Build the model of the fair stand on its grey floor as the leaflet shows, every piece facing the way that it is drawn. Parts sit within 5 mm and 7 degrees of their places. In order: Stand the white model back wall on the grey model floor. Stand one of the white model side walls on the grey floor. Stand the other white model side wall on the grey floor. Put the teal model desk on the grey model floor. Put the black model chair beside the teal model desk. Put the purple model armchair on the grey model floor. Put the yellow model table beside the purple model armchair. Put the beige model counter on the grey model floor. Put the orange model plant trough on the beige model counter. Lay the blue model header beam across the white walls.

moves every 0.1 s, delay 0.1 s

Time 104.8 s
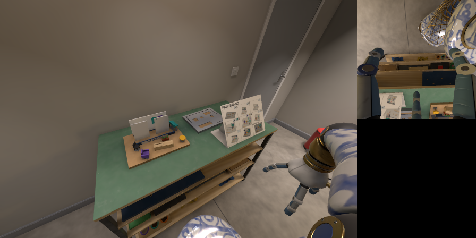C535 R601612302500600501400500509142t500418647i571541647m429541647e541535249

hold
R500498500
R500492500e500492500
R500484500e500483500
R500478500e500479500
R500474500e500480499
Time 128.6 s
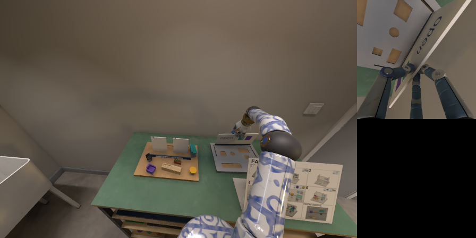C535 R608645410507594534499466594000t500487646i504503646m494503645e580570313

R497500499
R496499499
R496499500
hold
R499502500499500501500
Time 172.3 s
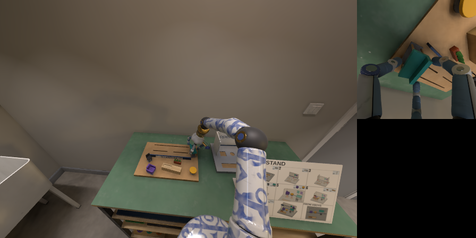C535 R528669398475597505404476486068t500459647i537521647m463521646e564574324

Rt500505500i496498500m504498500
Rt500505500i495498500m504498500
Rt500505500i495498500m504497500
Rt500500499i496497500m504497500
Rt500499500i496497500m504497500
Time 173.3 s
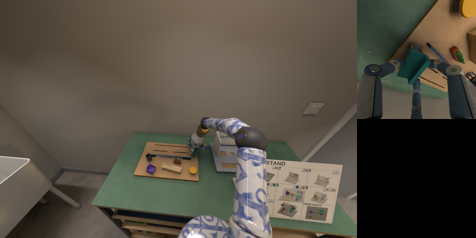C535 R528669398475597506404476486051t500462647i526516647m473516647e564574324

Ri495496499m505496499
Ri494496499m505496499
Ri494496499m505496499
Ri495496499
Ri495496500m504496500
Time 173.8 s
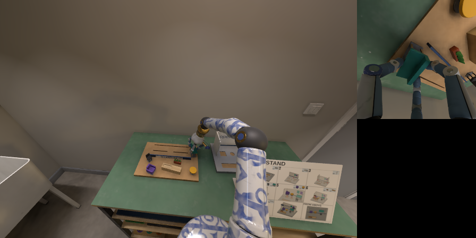C535 R528669398475597506404476486044t500460647i521514647m478514647e564574324

Rt500502500i495495500m504496500
Rt500502499i495495499m505496499
Ri494494499m506496499
Rt500502499i494494499m505496499
Rt500501500i494495499m505496500
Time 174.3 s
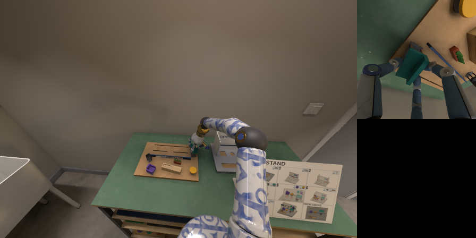C535 R528669398475597506404476486039t500458647i516511648m483512647e564574324

Ri494494499m505496500
Rt500501499i493494498m501498499
hold
Rt500501499i494494498
Rt500501500i494494499
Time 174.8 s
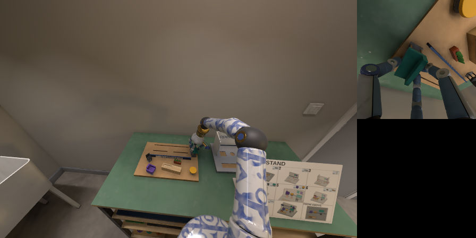C535 R528669398475597505404476486034t500456647i510508648m486509647e564574324

Rt500501500
Ri498496498m501499500
Rt500505499i495494495m505497498
hold
hold
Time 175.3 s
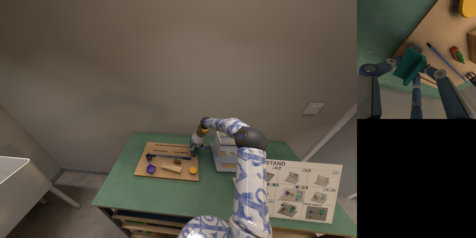C535 R528669398475597505404476486030t500454647i506507647m488507646e564574324

R500495500m501499499
R500489500
R501484500500501500500
R503478500500502499500
R508467499499504499500
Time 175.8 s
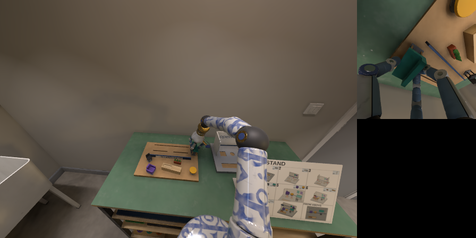C535 R529663398475597506404476487028t500454647i505506646m489506644e563570321

R514458499499507498500
R524453498500512497500
R533452498500517496500
R541455497500521496500
R546461497500524496500
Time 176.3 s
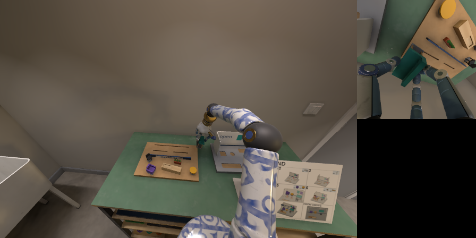C535 R542639397482598511402481510028t500454647i505506646m489506644e563559311

R552468496501527497500
R555475495502529497500
R558485495503530497500
R559495495503530498500
R560505495504530499500
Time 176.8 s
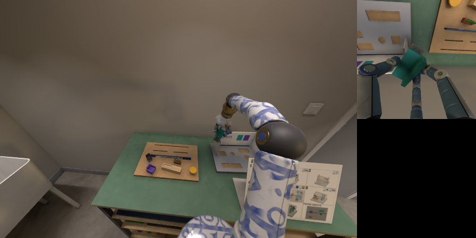C535 R572626395496598521421484559028t500454647i505506646m489506644e566552302

R559513496505529500500
R557520499506528501500
R555527503506527501500
R552531508506525501500
R549534512506523502500
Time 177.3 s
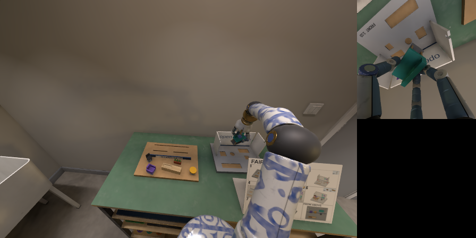C535 R601634394507595529458476588028t500454647i505506646m489506644e571555302

R545536516506521502500
R540537518506519501500
R530534516505514501500
R520530513503509501500
R511523508502505500500
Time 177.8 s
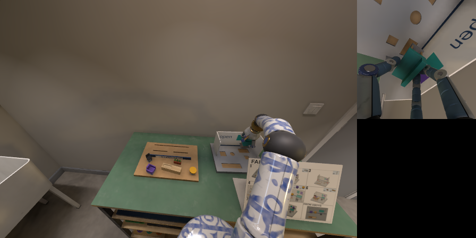C535 R626654403515593535496466594028t500454647i505506646m489506644e582572314

R502516503
R499508500
R499502500
hold
hold
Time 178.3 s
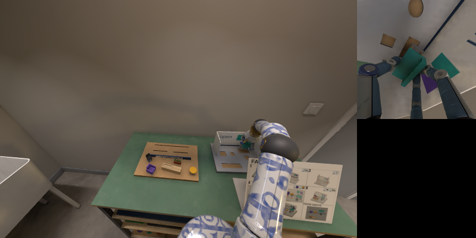C535 R628661405516592535498464593028t500454647i505506646m489506644e582575316

R499501501498499500500
R499504502496498500500
R499508503493497500500
R499511503491496500500
R499512502493497500500
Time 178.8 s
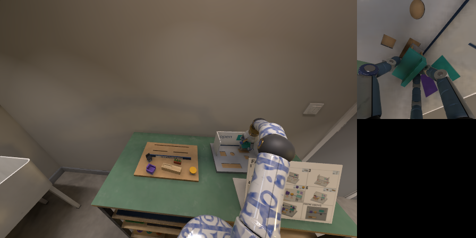C535 R627663406515595528495472596028t500454647i505506646m489506644e582581320

R499510501
R499506500
R499503500
R499502500
R499501500500500501500
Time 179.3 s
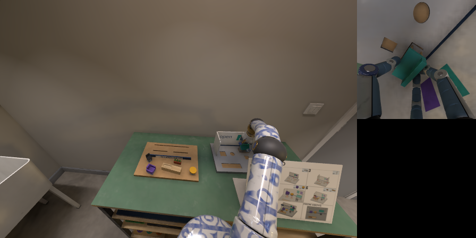C535 R627667406514596525493476597028t500454647i505506646m489506644e582584322

R501500500500499503500
R502500500500499504500
R502501499500499504500
R502501498
R501501498
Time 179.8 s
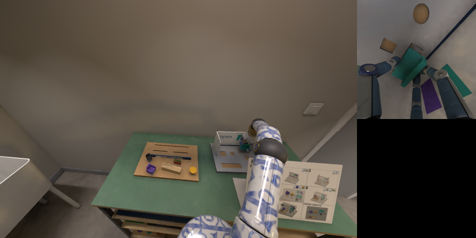C535 R627668406509597524493476597028t500454647i505506646m489506644e585586321

R500500499
R500500499
hold
hold
R500500500t500495500
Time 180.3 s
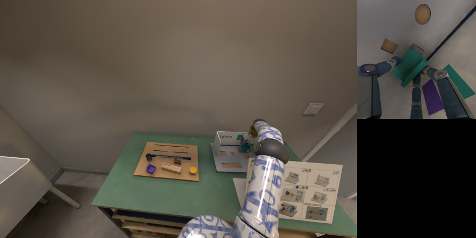C535 R627668405509597525493476597028t500454647i505507645m489506644e585586321

Ri499497499
Rt500495500
Rt500495500
Rt500497500
Rt500499500
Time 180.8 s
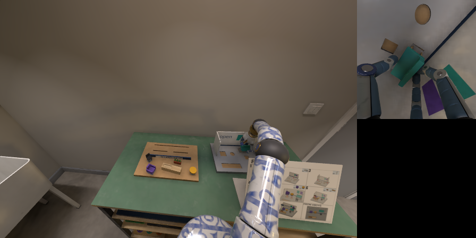C535 R627668405509597524493476597031t500447647i504504645m489506644e585586321

Rt500502500
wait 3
Ri502500500m499501500
hold
Rm498501500
Ri502500500m498501500
Rm498501501
Rm498502501
Ri502500500m498502501
hold
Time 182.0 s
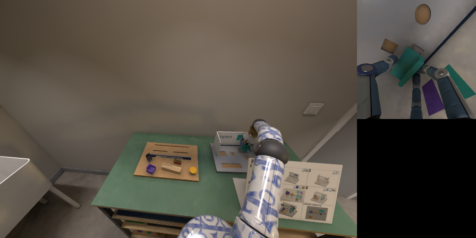C535 R627668405509597524493476597036t500448647i507504645m486509645e585586321

Ri501501500m498501500
Ri501501500m498501500
Ri501501500m498501500
Rm497501501
Ri502501500m497501501
Rm497501501
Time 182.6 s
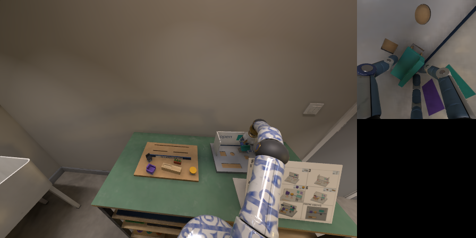C535 R627668405509597524493476597039t500448647i509505645m482510646e585586321

Rm498501500
Ri501501500m498501500
Ri501501500m498501500
Ri502501500m498502501
Rm498502501
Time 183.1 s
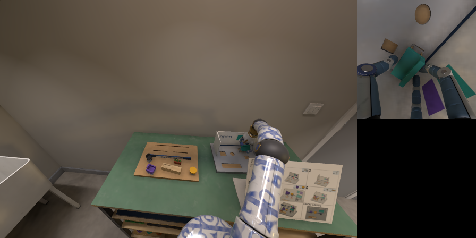C535 R627668405509597524493476597043t500448647i511507644m479512646e585586321

Rm498502501
Ri502501500m498501500
Rm498501500
Ri502501501m498501500
Ri503501501m498501500
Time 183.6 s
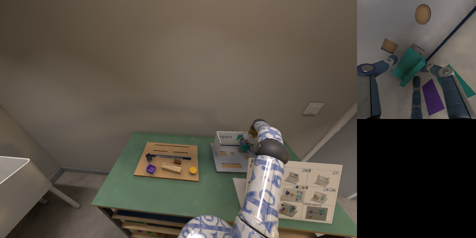C535 R627668405509597524493476597047t500448647i513508645m477514647e585586321

Rm498501500
Rm498501500
Ri502501500m498501500
Rm497501500
Ri502501500
Ri502501500m497501500
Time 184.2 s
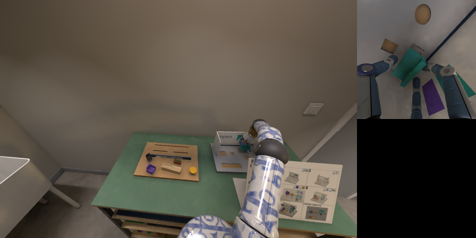C535 R627668405509597524493476597052t500448647i516509645m473515647e585586321

Ri503501501m497502500
Ri503502501
Ri505503501m495503500
Ri505503501m494503500
Ri505503501m494503500
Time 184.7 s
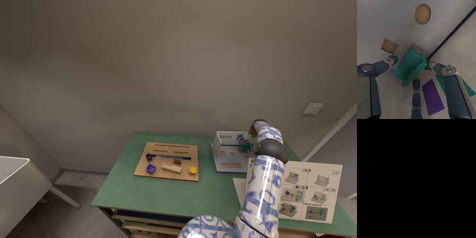C535 R627668405509597524493476597060t500448647i522513647m468519647e585586321

Ri505503501m494503500
Ri505503500m495503500
Ri505503500m495504500
Ri505503500m495503500
Ri505503500m495503499
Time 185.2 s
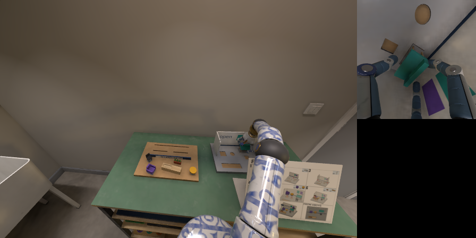C535 R627668405509597524493476597072t500448647i529517647m460523647e585586321

Ri506503500
Ri506503500m498501500
Ri506503500
Ri506503500
Ri506503500
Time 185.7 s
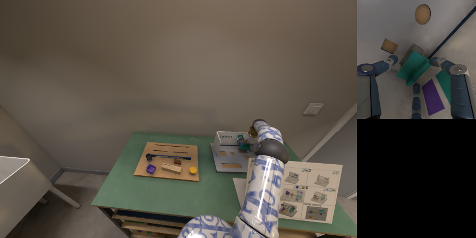C535 R627668405509597524493476597081t500448647i537521647m456525647e585586321

Ri505503500
Ri505503500
hold
Ri502501499
hold
hold
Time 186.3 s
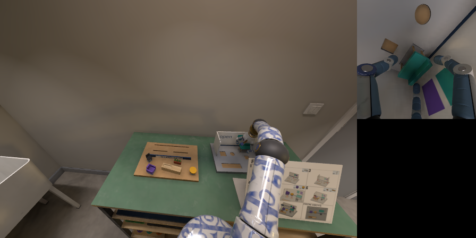C535 R627668405509597524493476597085t500448647i543525646m456525647e585586321

hold
R500495499i502501500m498501500
R500490499
R500484498
R498479497
R491474495500498500500
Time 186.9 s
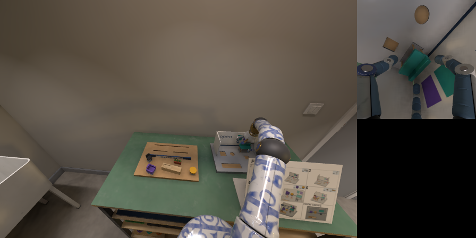C535 R627663405509597525493476597088t500448647i545526646m455526647e584582320

R483471491499496500500
R470469486498493499500
R458468482498491499500
R451470480497489499500
R447474481496487499500
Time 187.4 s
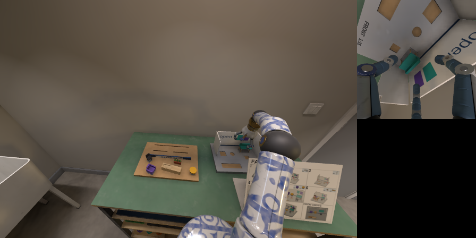C535 R612647397508597524481478596088t500448647i545526646m455526647e575563310

R444477484496486498500
R441479485496485498500
R440482487496484498500
R440485490496483498500
R439488493496483498500
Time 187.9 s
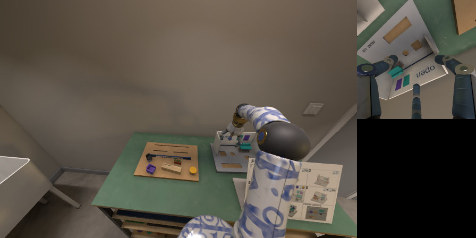C535 R580635389506598520454485588088t500448647i545526646m455526647e560550300

R437490495496482499500e485495496
R437493496495481499500
R438496497496482498500
R438499498496482498500
R438501498496481499500
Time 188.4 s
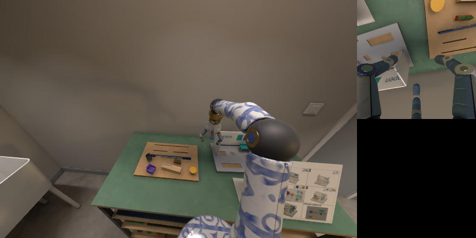C535 R549631386505599515429493570088t500448647i545526646m455526647e553548299

R438503499497481499500
R438505499497482499500
R438507498497482499500
R438509499497481499500
R440511499497482500500
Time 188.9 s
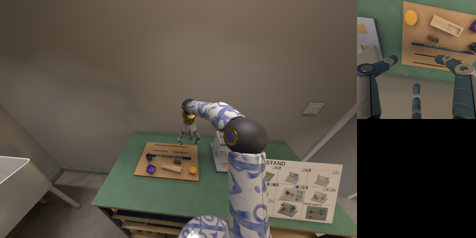C535 R511634385504600509407500537088t500448647i545526646m455526647e540554309

R441514498497482500500
R440516498497482500500
R440517499497482500500
R442520499498482500500
R443523498498483501500
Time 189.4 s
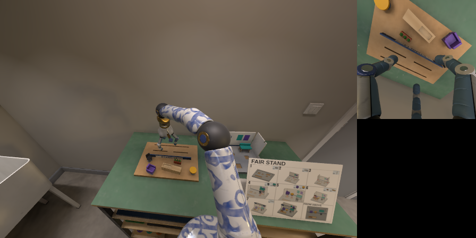C535 R478642384503600503400503503088t500448647i545526646m455526647e523568320

R445527498498483501500
R451531498498485501500
R463534498499489501500
R476533499500493501500
R489525500
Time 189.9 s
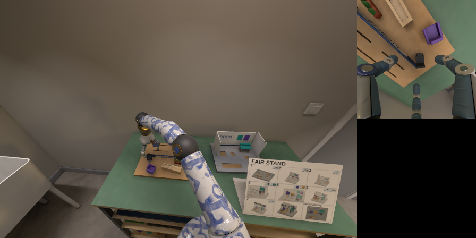C535 R453657382502600500403502477088t500448647i545526646m455526647e508585324

R497517501500499500500
R501508500
hold
hold
hold
